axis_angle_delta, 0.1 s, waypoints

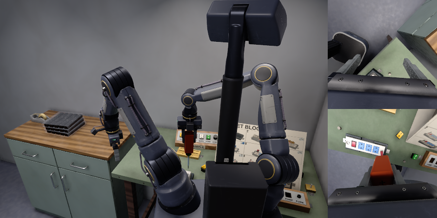R 340 102 256, 0 0 -100, 8 -100 0, 42. L 331 472 180, 0 -1 -100, 92 40 0, 110. Base. Camera -610 127 877, 90 9 -43, 8 -100 -3

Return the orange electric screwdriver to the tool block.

right position: 0.3 -1.0 1.5; rotation: -0.05 0.15 -0.99 0.5; gripper: 3.1
left position: 0.0 -0.1 0.0; rotation: -0.50 -0.86 0.11 0.4
base: -0.1 0.1 0.0
